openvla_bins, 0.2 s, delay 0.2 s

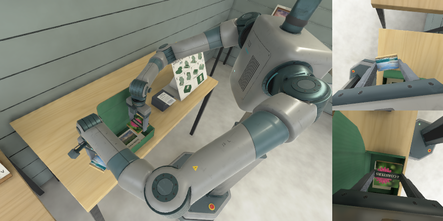R -154 74 979, -13 67 73, 77 53 -35, 90. L -284 226 775, -13 67 73, -90 -39 19, 74. Base. Camera 910, 14 -67 -73

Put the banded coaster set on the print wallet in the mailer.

128 128 128 128 128 128 156 128 127 128 128 128 128 126 128 128 128
